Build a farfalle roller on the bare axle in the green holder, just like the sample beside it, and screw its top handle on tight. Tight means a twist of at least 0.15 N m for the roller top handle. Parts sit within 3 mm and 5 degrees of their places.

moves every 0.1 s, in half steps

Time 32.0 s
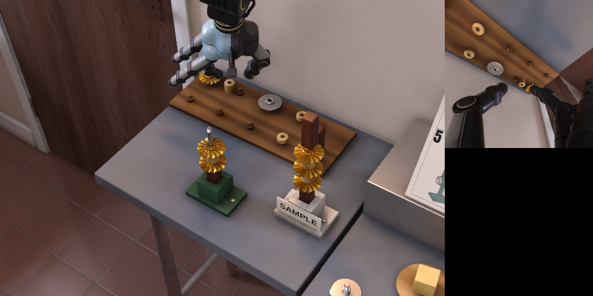C546 R490737535499595530400499500043t500465676i530623658m500531678r470621660e472570461

R484546596517466501500t500502500i500501499m500498500
R487546585516470499500t500505499i500498502m500494499r500502498
R491546560515478499500t500501500i500501499m500499500r500502498
R494544532m500501500
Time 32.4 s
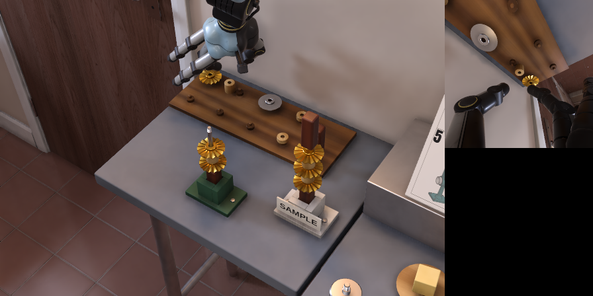C546 R487746553492592539402500479034t500469675i530622659m500527677r470623658e476590458

R497536510m500504501
R497518503i500502499
hold
hold
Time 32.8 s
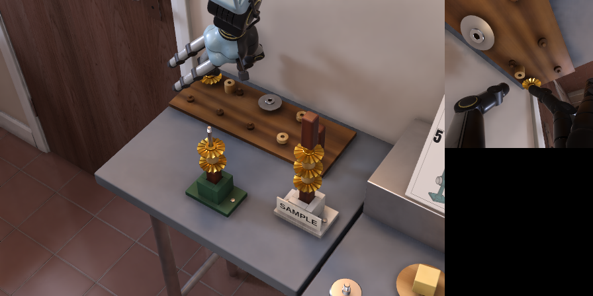C546 R487751554492591540402500478039t500468676i530626656m500530678r470625657e476596458

hold
hold
R501516496
R500532494498500501500
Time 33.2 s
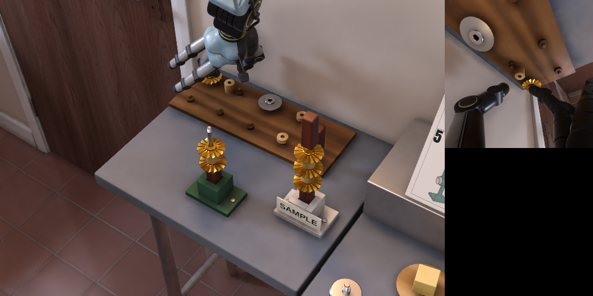C546 R487753553492591540402501478039t500468676i530625657m500530678r470625657e476596458

R500548494
R499548498t500501500m500498500
R500540500t500504500m500495500
R498526501
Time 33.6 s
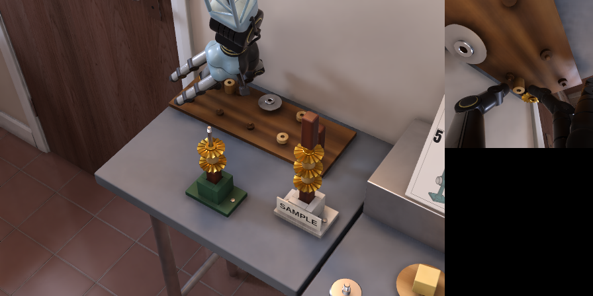C546 R487761553491592539402500478034t500470676i530625657m500527678r470625657e476605458

R500514500t500504500m500495500
Rt500504500m500495500
Rt500504500m500495500
Rt500504500m500495500
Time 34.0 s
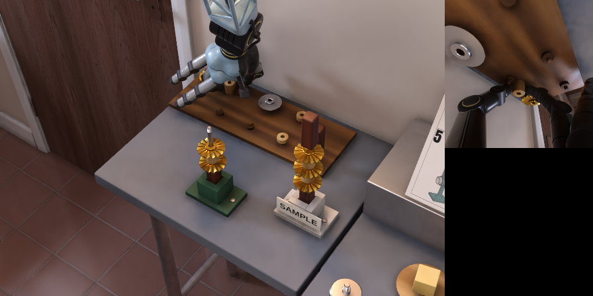C546 R487762553491592539402500478024t500474675i530625657m500522678r470625657e476607458

Rt500504500m500495500
Rt500504500m500499500
Rt500501500i500499501m500496499r500499501
Rt500504499i500496503m500492497r500494505
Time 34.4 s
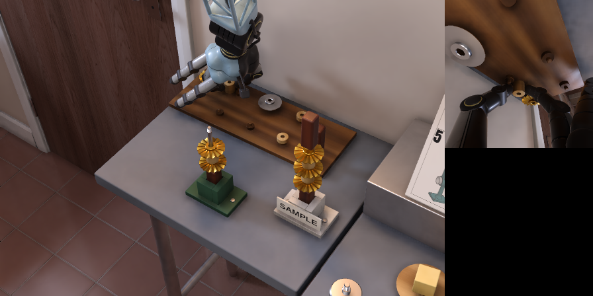C546 R487762553491592539402500478021t500476676i530625657m500521678r470624657e476607458

Rt500506498i500492507m500487495r500493506
R500488500i500492506m500489496r500492506
R500470500t500508497i500492506m500488496r500492506
R499452484500504500500i500492506r500492506
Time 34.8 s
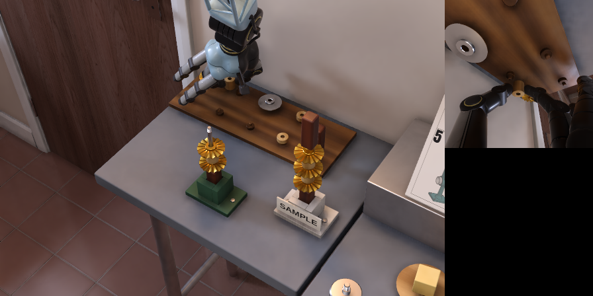C546 R487759553492592539402500479019t500477675i530615665m500519678r470615665e476604458

R495442455500510500500i500492505r500492505
R493438429500516500500t500507498i500492505r500492505
R491438412500520500500i500492505r500492505
R489442405501520502500i500492505r500492505
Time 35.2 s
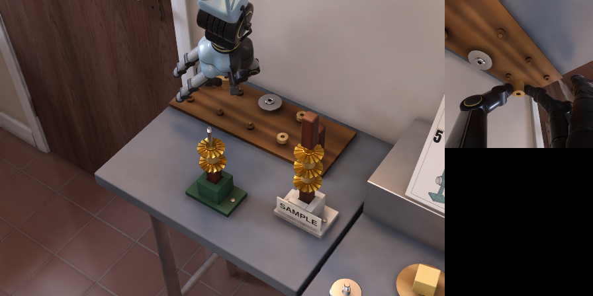C546 R485746538497591540400501491019t500477675i530605671m500519678r470605671e476585456

R490442402501520502500i500492505r500492505
R489444400498522501500i500494503r500493504
R490442402498522501500
R489442406498520501500
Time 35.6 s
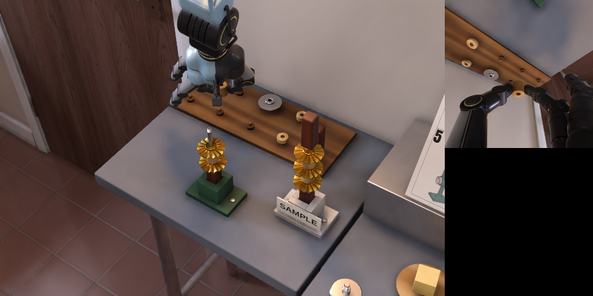C546 R483735519503591540400501506019t500477675i530598675m500519678r470598676e473565451

R490444402499520503500i500498501r500499500
R490442402501522502500e483428444
R490444402500522500500e482432441
R489444405500522500500i500498500r500498501e478432442
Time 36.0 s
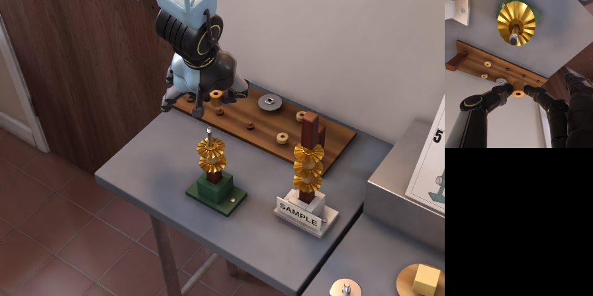C546 R481723499509591540402501521019t500477675i530596676m500519678r470597676e470550441

R490444402498522501500e475434439
R490444404499520503500e472438436
R492446410500520500500e472442436
R493464429500516500500e478460448
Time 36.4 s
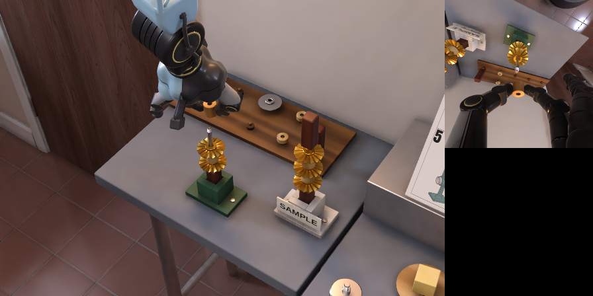C546 R479712480515591538407501536019t500477675i530595676m500519678r470595677e464537429

R495492455500510500500e494488470
R499510479e503506490
hold
hold
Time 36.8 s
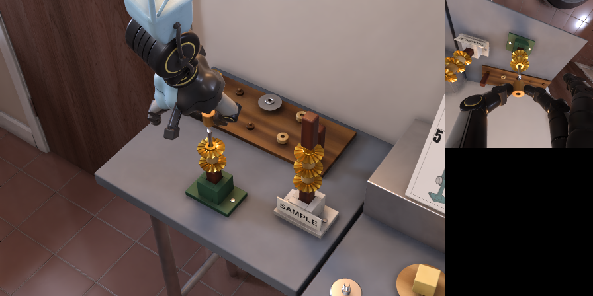C546 R478712476516591538407501538019t500477675i530595676m500519678r470595677e463536425

hold
hold
hold
R500504500
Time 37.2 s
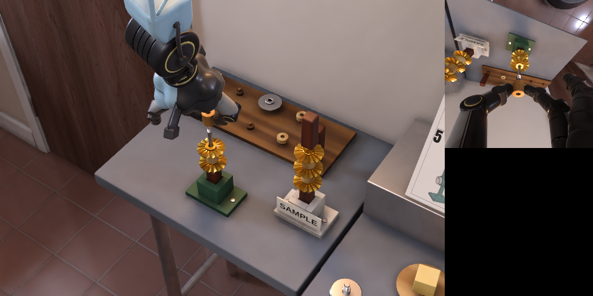C546 R478712476516591538407501538019t500477675i530595676m500519678r470595677e463536425

R497508499
R497512499
R500512500
R500512500
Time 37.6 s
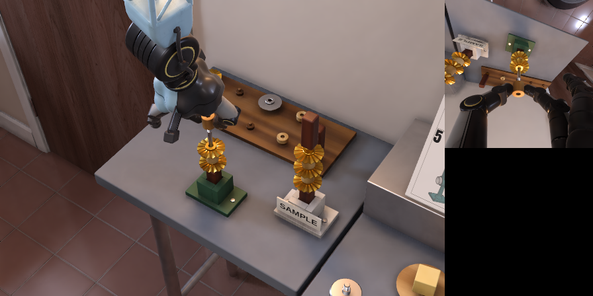C546 R478715476516591538407501538019t500477675i530595676m500519678r470595677e464538426

R500510500
R500510500500502500500
R500510500
hold
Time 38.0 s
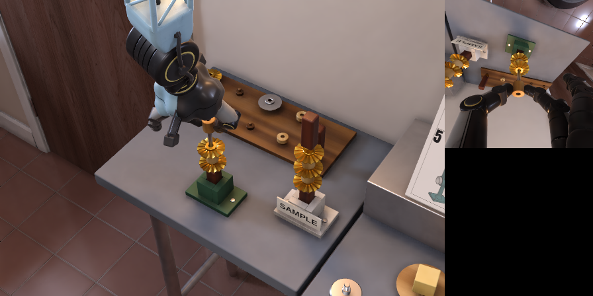C546 R478717476516591537408500539019t500477675i530595676m500519678r470595677e465540427

R500502500
hold
hold
R500516500
R500532500
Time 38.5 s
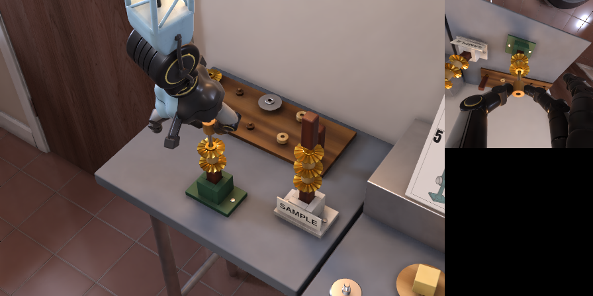C546 R478719476516591537408501539019t500477675i530595676m500519678r470595677e466541427

R498546501
R498548501t500505498m500492497
R500536500t500502499m500497499
R500520500t500499500m500501500
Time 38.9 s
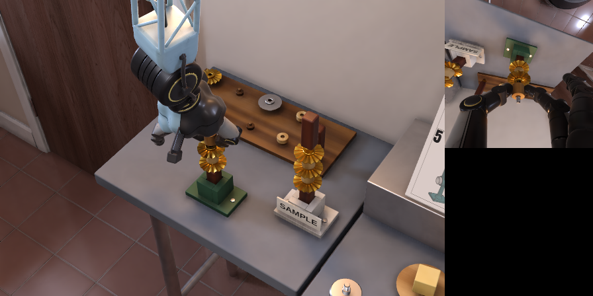C546 R478727476516591538408500539020t500477675i530595676m500519678r470595677e470549430

hold
Rt500499500m500501500
Rt500499500
Rt500496500i500502499m500503500r500502499
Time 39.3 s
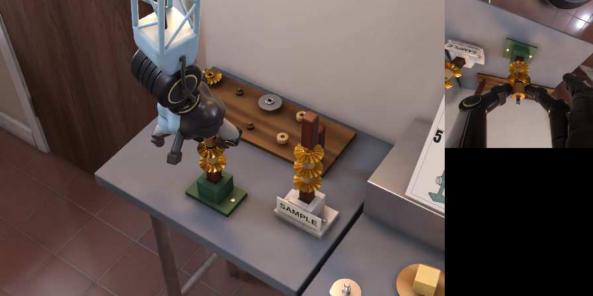C546 R478727476516591537408501539023t500475675i530595676m500521678r470595677e470550431

Rt500493500i500511495m500508500r500511494
Rt500492500i500516491m500509500r500517491
Rt500495500i500517490r500519489
Ri500516489r500516489
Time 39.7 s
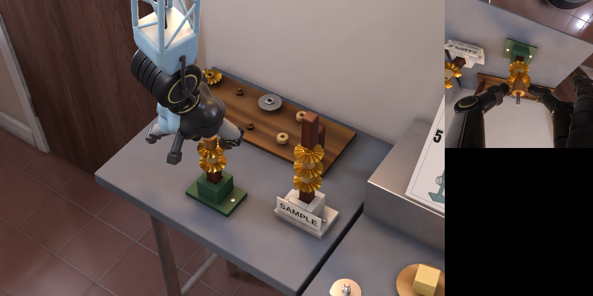C546 R478727476516591537408501539038t500468676i530611667m500529678r470613667e470550431

R501490502t500498500i500512492m500502500r500510492
R503474508t500495500i500509493m500505500e490476491
R512474530496500501500t500492500i500506495m500508500r500505496
R528496564493500504500t500489500m500511500r500504497
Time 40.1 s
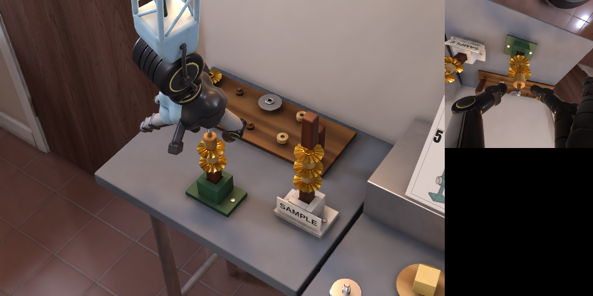C546 R480723479516592536408501539049t500463676i530623659m500535678r470618663e469547431

R542518598491498505500t500489500i500503498m500511500r500505496
R548528610491500503500r500505495
R546528609489500504500
R539528609489500504500r500504496
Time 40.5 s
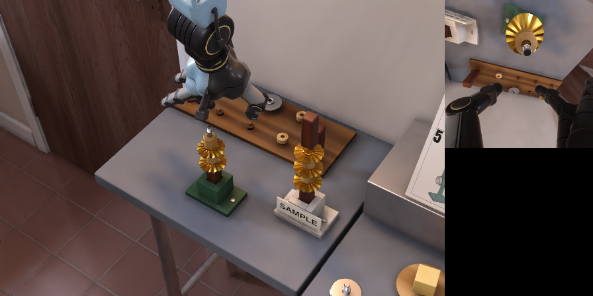C546 R489729500512595530408500538067t500454676i530625657m500544678r470620661e469551450

R530528614489500504500
R518530616489500504500r500505496
R504530617489500504500r500505496
R488530614488500502500
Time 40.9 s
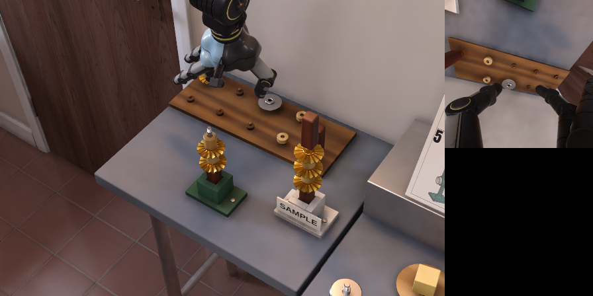C546 R493735523508597523408499538067t500454676i530625657m500544678r470624658e466559471

R475530612488500502500r500501499
R460530611489500504500r500501499
R449528606491500503500
R444528603490500501500e433532614
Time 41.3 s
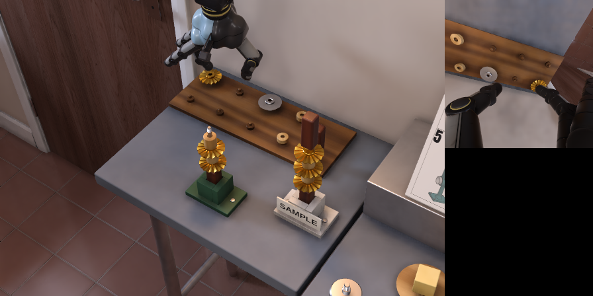C546 R485741545506599516408499538068t500454676i530625657m500544678r470623658e457566494

R443528600490500501500e431536608
R442528598491500503500e434540597
R456532574492500503500e453542567
R477538539e477544537
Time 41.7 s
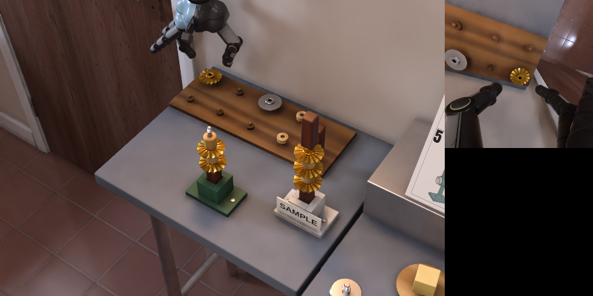C546 R475748563504599510408500538068t500454676i530625657m500544678r470623658e445574513

R493536511
hold
R500504500
R500498500500500500500
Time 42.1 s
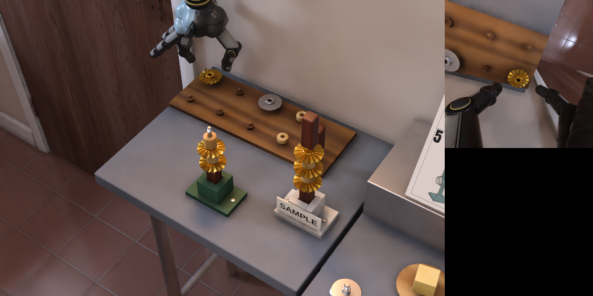C546 R475751564504599510408500538068t500454676i530625657m500544678r470623658e445578515

R499500498
R502500499
hold
hold
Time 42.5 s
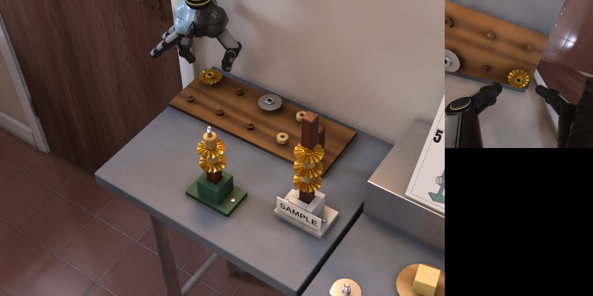C546 R475751564504599510408500538068t500454676i530625657m500544678r470623658e445578515

R502514499
R502530499
R502544499499500498500
R503546501t500502500m500498500
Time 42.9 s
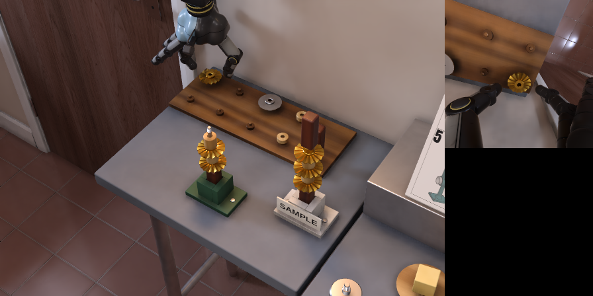C546 R476757564504599509407500538068t500454676i530625657m500544678r470623658e445583515

R500538500t500505500m500495500
R500526500
R500512500t500505500m500495500
Rt500505500m500495500
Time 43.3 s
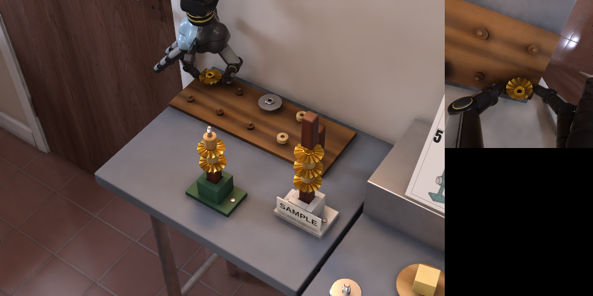C546 R476762564504599509408501538058t500458676i530625657m500540678r470623658e445589516

Rt500505500m500495500
Rt500505500m500495500
Rt500505500m500495500
Rt500505500m500499500
Rt500501500m500497500
Rt500504499i500498502m500492498r500499500
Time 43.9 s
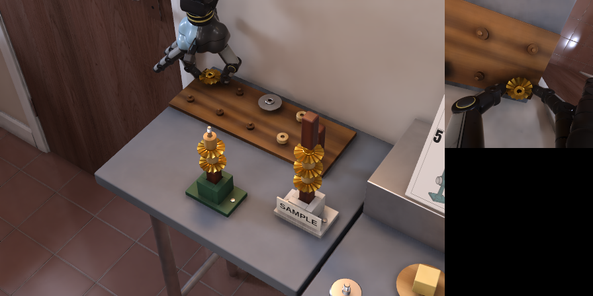C546 R476762564505599509408501538050t500463676i530625657m500536678r470623658e445589516

Rt500506498i500493506m500487497r500495504
R500490500t500507498i500492507m500487497r500492507
R500472500t500508498i500492507m500487497r500493506
R504450486i500492506r500494504
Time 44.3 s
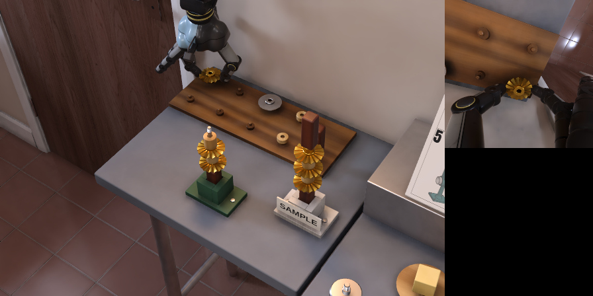C546 R476760564505599509408501538048t500464676i530618663m500534678r470614666e445587516

R510438461i500492506r500495504
R520432436i500493505r500497502
R525432420i500493504
R525432413i500497502
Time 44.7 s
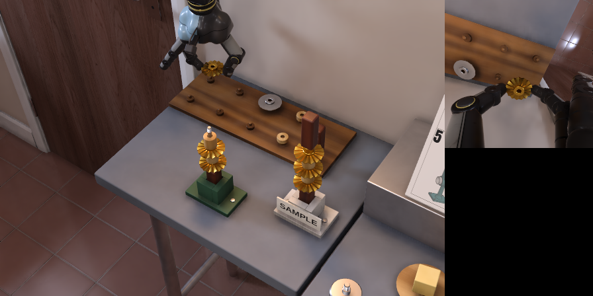C546 R479747553505599510408501538047t500464676i530608670m500534678r470608670e448572509

R523434412i500497502r500499501
R523436412i500495503r500498501
R522438410i500497502r500499501
R519440407
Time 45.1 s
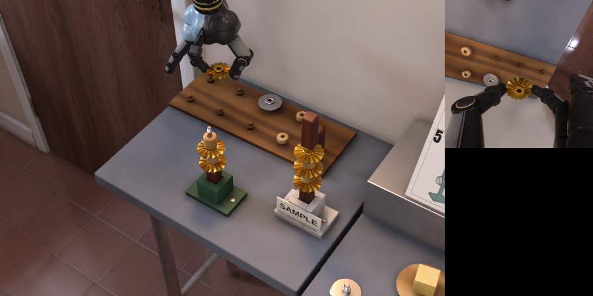C546 R483734535505599510408501538047t500464676i530604673m500534678r470604673e453558495

R514442404i500499500
R509448402i500500499r500503498
R504452399
R499456397i500497502
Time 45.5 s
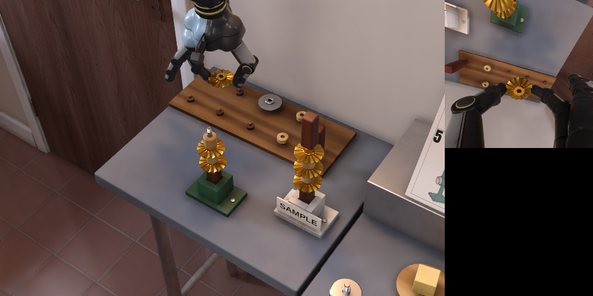C546 R484723515505599509408501538047t500464676i530603672m500534678r470605672e456545480

R494460396501500502500i500494503
R487466394
R483470394i500497501
R482472396i500497501
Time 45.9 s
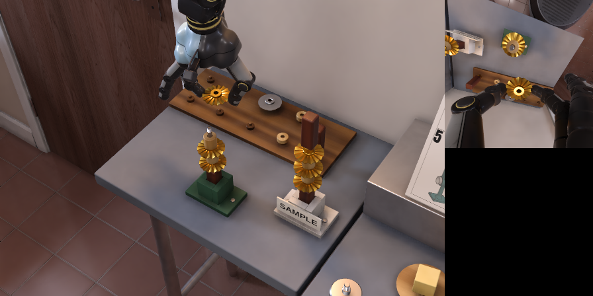C546 R482716494504599510407500538047t500464676i530597675m500534678r470605672e457536465

R484472402
R486484420
R491504450
R495516479
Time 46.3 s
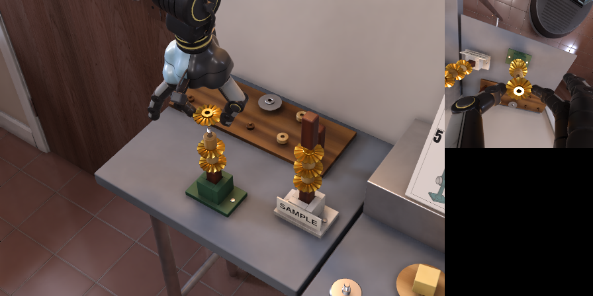C546 R478713477504599510407500538047t500464676i530596676m500534678r470605672e458531454

hold
hold
hold
hold
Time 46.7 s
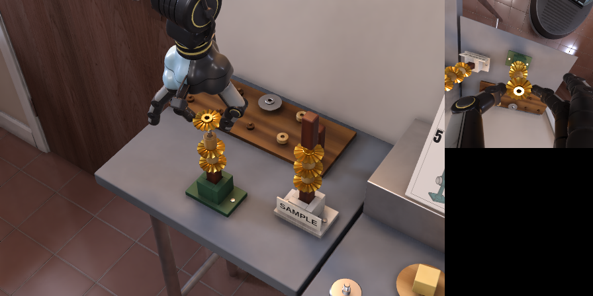C546 R478714477504599510408500538047t500464676i530596676m500534678r470605672e458533454

R502500499
R502504499
R503508497
R502510499
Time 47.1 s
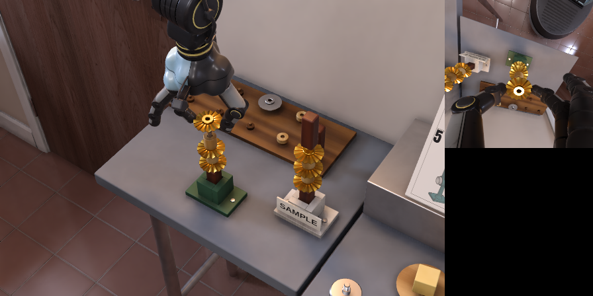C546 R479715477504599510408500538047t500464676i530596676m500534678r470605672e459533454

R502510499
R500510500
R500510500
R500510500
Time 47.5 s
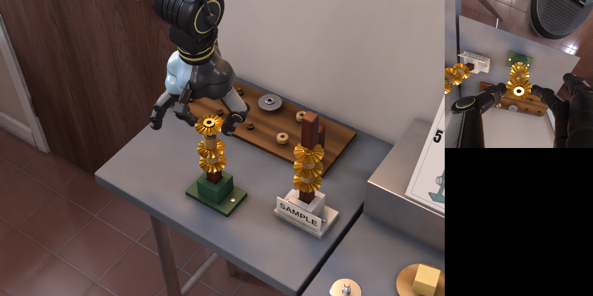C546 R479718477504599510408500538047t500464676i530596676m500534678r470605672e460535454

R500510500
hold
hold
hold
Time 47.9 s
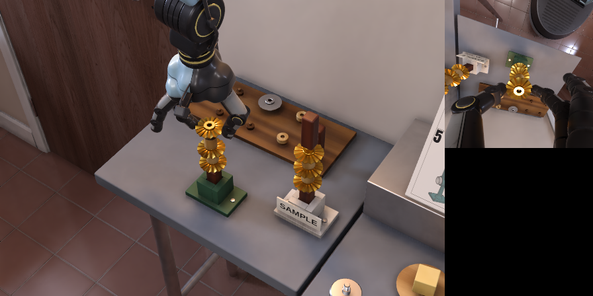C546 R479719477504599510408500538047t500464676i530596676m500534678r470605672e461537455

R498510501
R498520501t500506499i500499500m500491498
R500522500t500502500m500497500r500501500
R500514500t500499500i500501500m500501500
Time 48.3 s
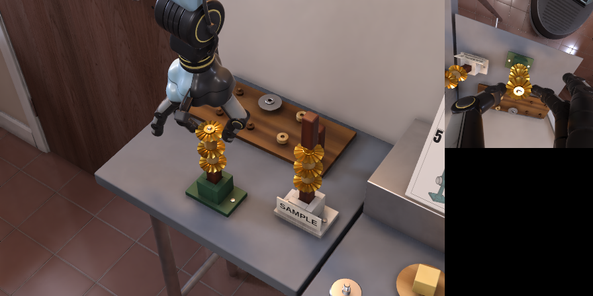C546 R479722477504599510408500538048t500463676i530595676m500535678r470605672e462539456

Ri500501500
Rt500499500m500501500r500500501
Rt500499500r500498501
R500500500t500497500i500502499m500503500r500501500
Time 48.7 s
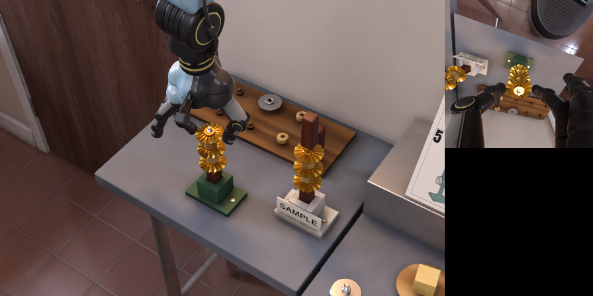C546 R479723477504599510408500538051t500462676i530596676m500536678r470606672e462540456

Rt500492500i500511494m500506500r500507495
Rt500491500i500517490m500508500r500516489
Rt500493500i500519488r500513491
Ri500517488r500515488
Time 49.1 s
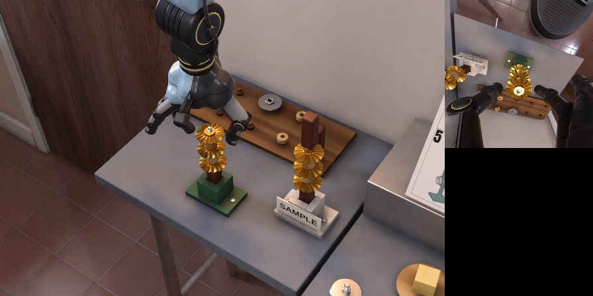C546 R479723477504599510408500538066t500455676i530611667m500543678r470614666e462540456

Rt500499500i500512491r500509492
R500486500i500508494r500508493
R503468501i500505496r500505496
R520452508498502501500
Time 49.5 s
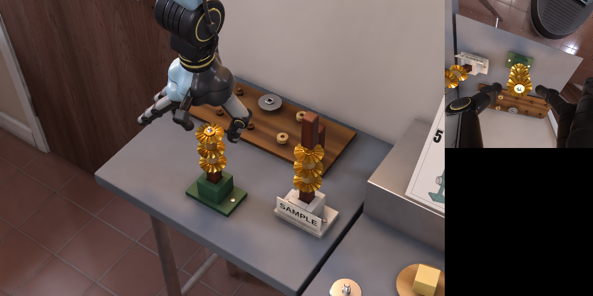C546 R479720477504599510408500538068t500454676i530624657m500544678r470620661e461537455

R542450517498504501500r500505496e485466482
R569474529496506501500e500494494
R587508538494508502500t500501500m500499500
R595532542494510502500t500505500m500495500r500501499
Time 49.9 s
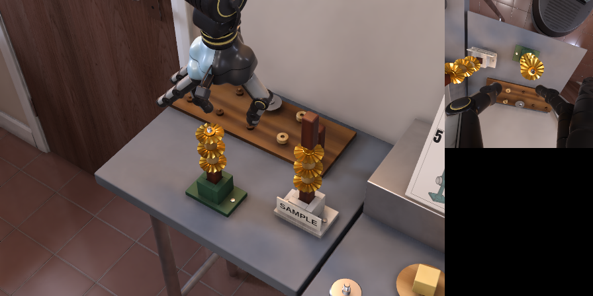C546 R491715481504600507409500542068t500454676i530623659m500544678r470623658e461536454

R596538541494510502500t500508500m500492500
R594536540496510501500t500511500m500489500
R594534540496508501500t500503500i500501498m500495499r500501499
R596536541496508501500i500502498m500499500r500502498
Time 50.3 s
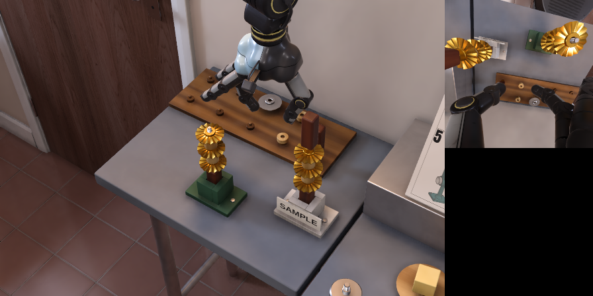C546 R511722489502600504412500548050t500462676i530622659m500535678r470623659e467550457

R596536541496510501500t500502500m500498500
R589536539496510501500t500502500m500498500r500502498
R579536534496508499500t500505499i500502498m500493498r500501499
R555538524497504499500t500502500i500503497m500498500r500503498
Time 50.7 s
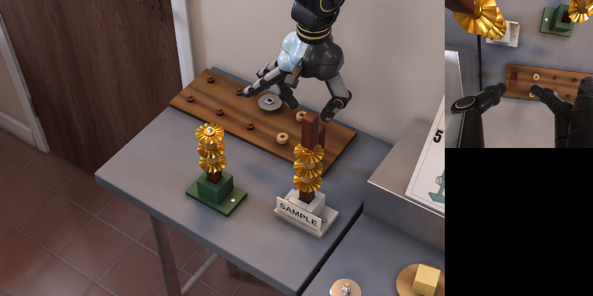C546 R529729496500600500415499553047t500463676i530621660m500533678r470622660e472566460

R525540511t500502500m500498500
R504528501t500504499i500502498m500495499r500501499
Rt500501500i500505496m500501500r500502498
Rr500501499
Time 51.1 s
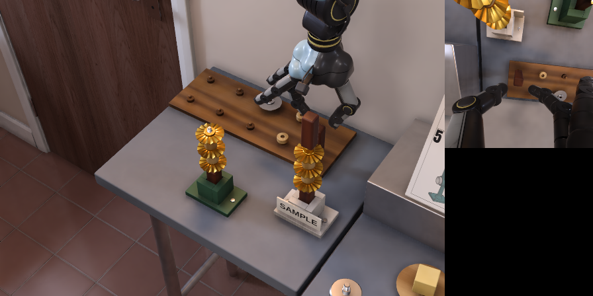C546 R532735498500600500416500554040t500466675i530620662m500529677r470624658e473573461

hold
R500500500i500504496
R500508500
R502526499e500522513
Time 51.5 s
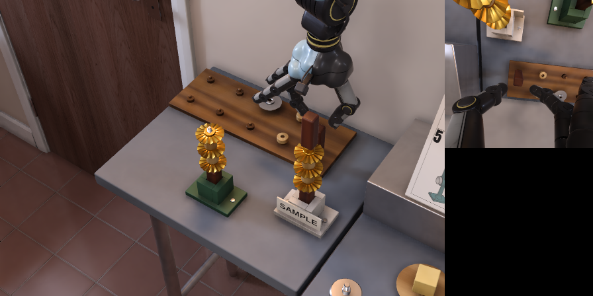C546 R532735498500600500416500554044t500465676i530622659m500532678r470625657e473573462

R502546499498502501500i500504496e501538515
R500560500i500503497
R500560500499500498500t500502500m500498500
R499548498t500504500m500496500
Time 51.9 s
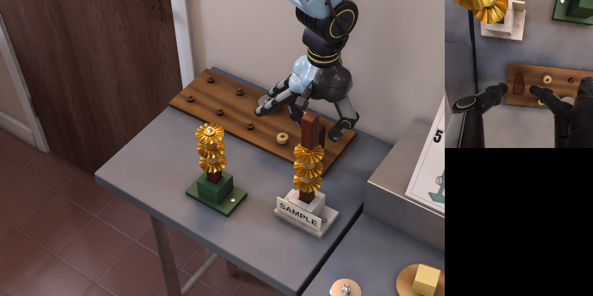C546 R532746498500600499416500554043t500466676i530621660m500532678r470625657e474583464

R500528500t500504500
R498512501t500504500m500496500
Rt500504500m500496500
Rt500504500m500496500
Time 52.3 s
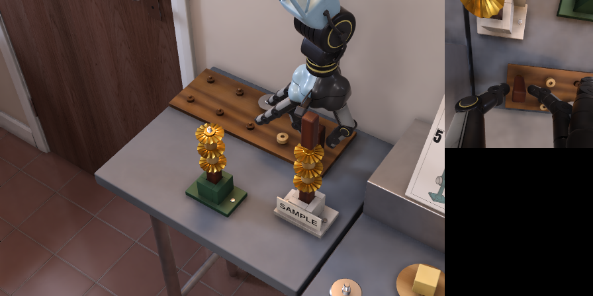C546 R533750498501600499416501554034t500470676i530621661m500527678r470625657e474586464

Rt500504500m500496500
Rt500504500m500496500
R500500500t500504500m500496500
Rt500504500m500496500
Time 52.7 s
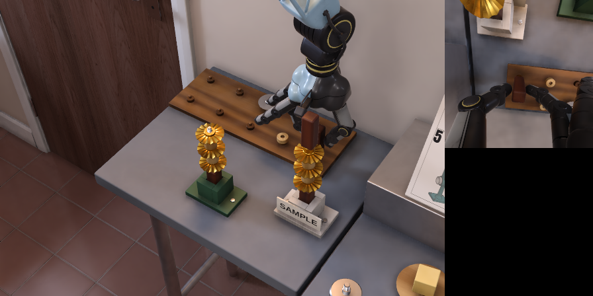C546 R533750498501600499416501554025t500474675i530621661m500523678r470625657e474586464

Rt500504500m500496500
Rt500504500m500500501
Rt500501500m500497499r500499501
Rt500504498i500501499m500491496r500494505
